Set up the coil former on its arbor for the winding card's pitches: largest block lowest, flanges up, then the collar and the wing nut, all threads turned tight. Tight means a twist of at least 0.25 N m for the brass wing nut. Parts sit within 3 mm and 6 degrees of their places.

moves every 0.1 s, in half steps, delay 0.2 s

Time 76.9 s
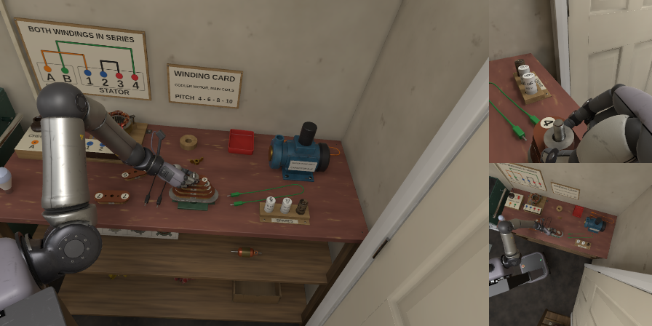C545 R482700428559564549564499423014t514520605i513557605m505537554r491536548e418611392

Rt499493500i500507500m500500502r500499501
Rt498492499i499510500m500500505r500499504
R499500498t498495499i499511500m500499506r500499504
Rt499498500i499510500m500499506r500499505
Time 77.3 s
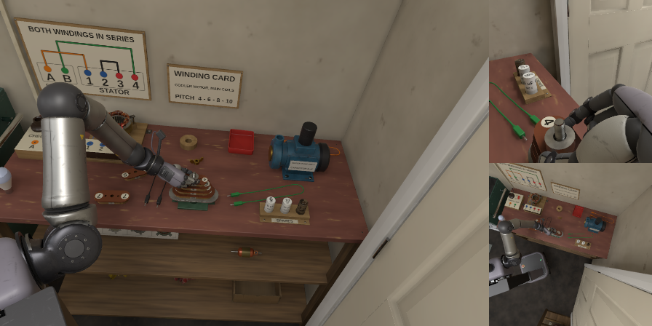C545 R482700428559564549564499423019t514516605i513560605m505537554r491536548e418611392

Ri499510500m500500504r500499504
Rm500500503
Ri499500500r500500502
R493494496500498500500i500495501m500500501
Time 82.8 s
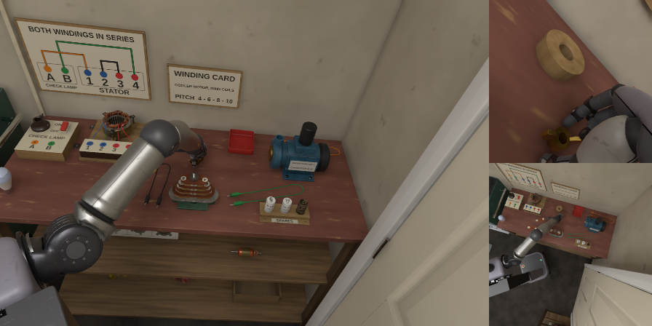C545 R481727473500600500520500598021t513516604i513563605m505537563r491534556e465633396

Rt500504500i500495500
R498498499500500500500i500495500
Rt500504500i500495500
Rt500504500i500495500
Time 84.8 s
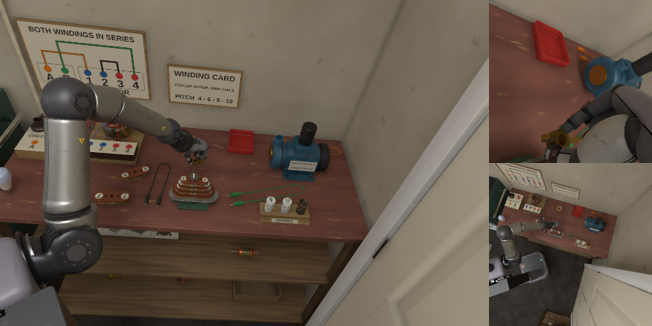C545 R483692438500600501580499560007t514525604i513552605m505537554r491534549e427601382

R501506467r500501499
hold
hold
hold
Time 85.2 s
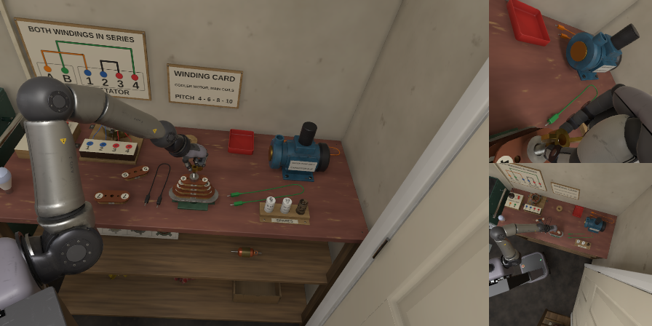C545 R483689429500600500587500549007t513525604i513552605m505538553r491535548e419599378

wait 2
R496502499501500498500
R494506498502500494500
R494510498502500492500
R494512498
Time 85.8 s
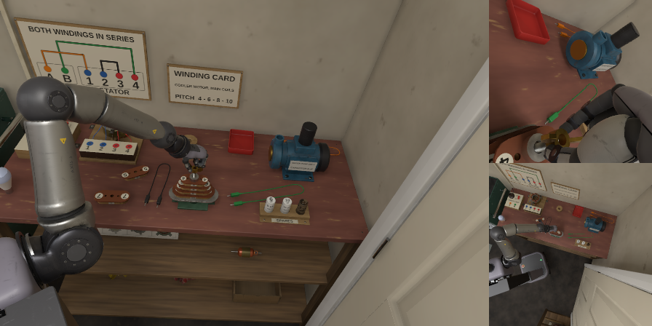C545 R483690429501600500587499549007t514525604i513552605m505538553r491536547e419599378

R496512499
R498512499
R501514498
R501512498
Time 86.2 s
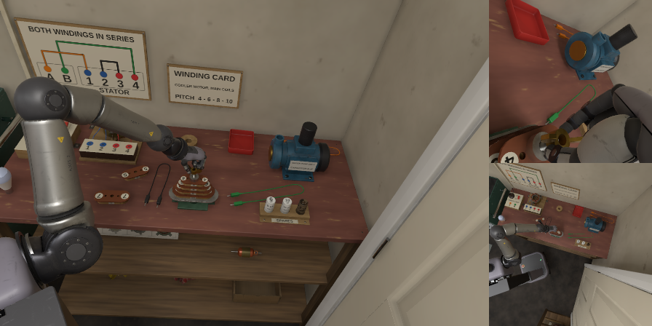C545 R483692429504600501587496549007t513525604i513552605m505538553r491536547e417601380

R498510499
R498506499
R498506499
hold
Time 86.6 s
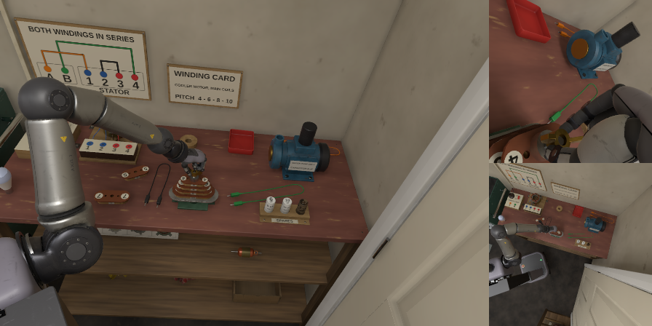C545 R483694429504600501587496549007t513524604i513552605m505538553r491536547e417602381

hold
Rt502516495i503485495
Rt500508498i501493498
Rt500499500i500501500
Rt500498500i499501500
Rt501497500i500503500
Rt501497500i500503500
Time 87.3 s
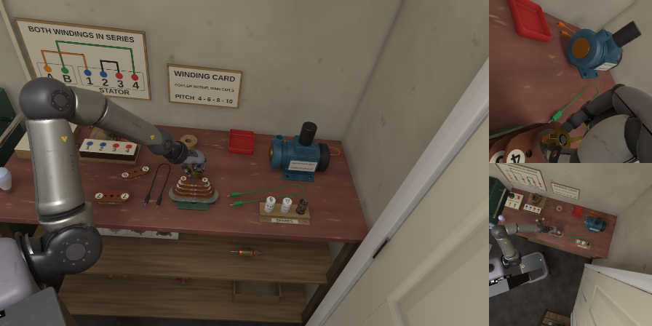C545 R483695429504600501587496549009t512524604i513553605m505538553r491536547e418602381

Rt500492500i500509500m500499502r500499502
Rt500485500i500516500m500498504r500499504
Rt500487500m500498506r500499504
Rm500499506r500499505
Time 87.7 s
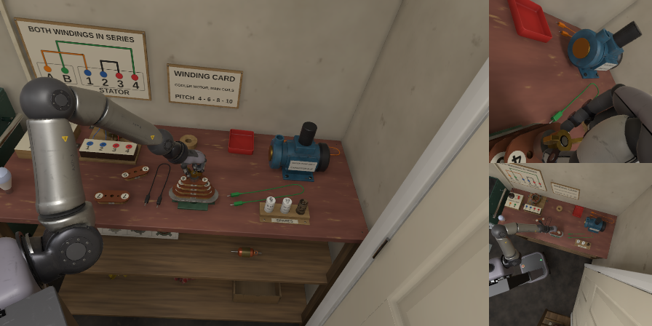C545 R483695429504600501587496549015t513520604i513557605m505538553r491536547e418602382

Rt500497500i500504500m500501505r500499504
Rr500499504
Rm500501502
hold
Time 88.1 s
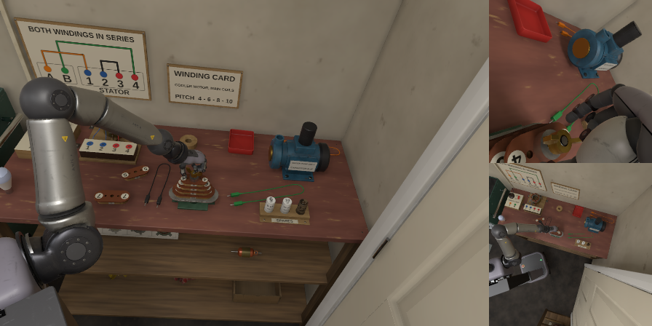C545 R483695429504600501587496549033t513507605i513571605m505536560r491534553e418602382

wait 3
R497498497499502502500
R497496497499504502500
R495496496501508504500
R491496495501512504500
R489494495501516504500
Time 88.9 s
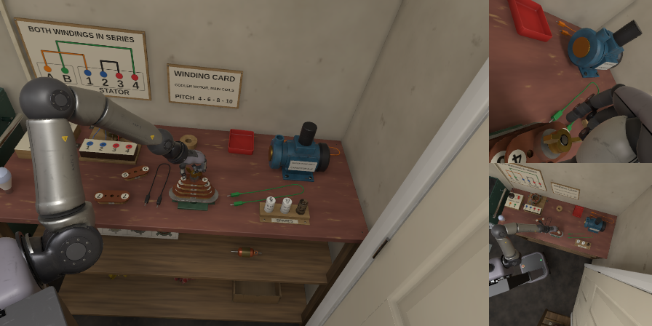C545 R483695429503600500587497549034t513507605i513572606m505537562r491534555e418602381

R489494495499518502500
R491494495499520502500
R493496496499522502500
R494496490499518502500
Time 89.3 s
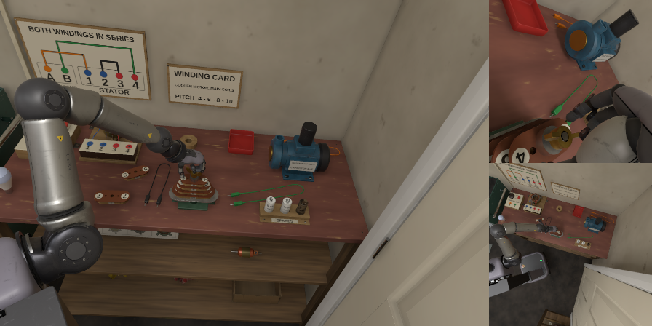C545 R481694428501600500591499542034t513507605i513572606m505537562r491534555e414603382

R496498478
R491498466
R483498458
R469498462
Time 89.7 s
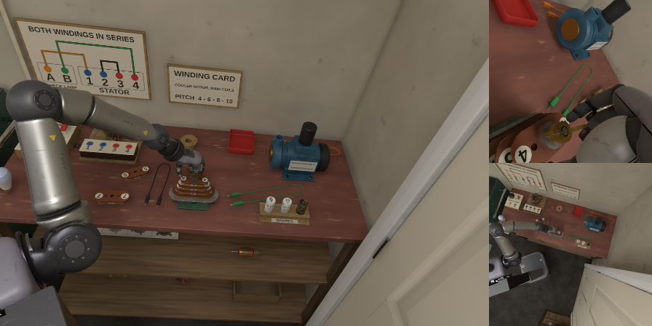C545 R480694427500600500595500533034t513507605i513572606m505537562r491534555e410605383

R454498472
R446498493i499497500
R446500516
R461500537i499493500
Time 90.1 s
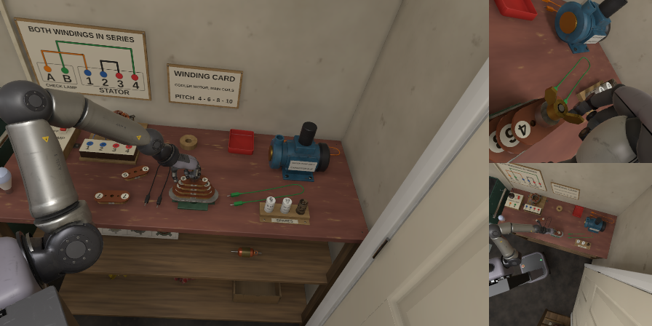C545 R477694422500600500595500532036t513507605i513575605m505537562r491534555e406604379

R479500552i501492500
R505500555
R526500549i503494500
R543500531
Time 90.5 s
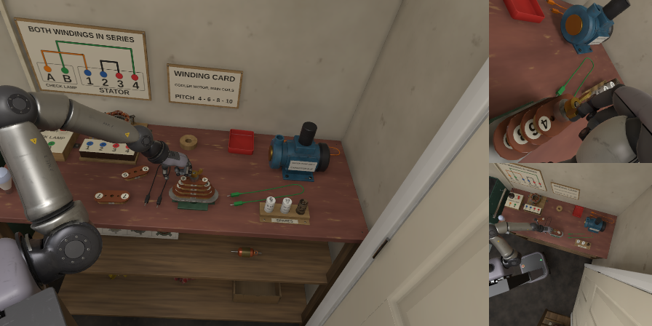C545 R471694424500600500595500531036t513507605i511574605m505537562r491534555e400607379

R554500509
R551500481i501503500
R539498459i501505500
R515498446i500506500
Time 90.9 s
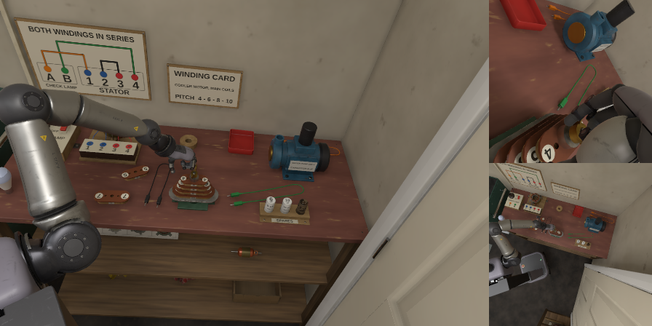C545 R475694431500600500595500532031t513507605i513565605m505537562r491534555e405608384

R491498443i499506500
R470498452i498506500
R454498466
R444498491i498500500
